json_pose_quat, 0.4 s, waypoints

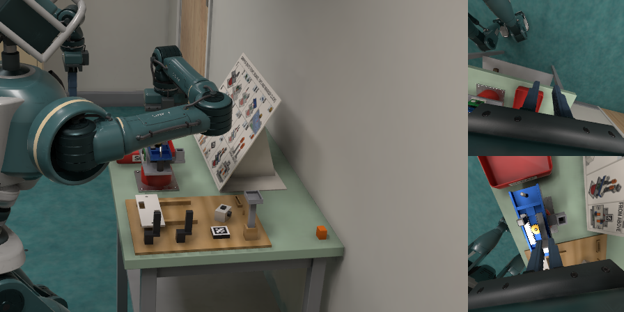R 447 -21 145, 1 0 -100, 85 -52 1, 11. L 366 299 186, -1 1 -100, 46 89 0, 26. Base. Camera -716 -1453 930, 64 65 -41, 73 -68 7
{"right": {"position": [0.447, -0.021, 0.145], "rotation": [0.001, 0.871, 0.491, 0.004], "gripper": 0.011}, "left": {"position": [0.366, 0.299, 0.186], "rotation": [0.003, -0.236, -0.972, -0.003], "gripper": 0.026}, "base": [0.000, 0.000, 0.000]}

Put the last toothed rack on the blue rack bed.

{"right": {"position": [0.449, -0.021, 0.136], "rotation": [-0.005, 0.867, 0.498, 0.004], "gripper": 0.000}}
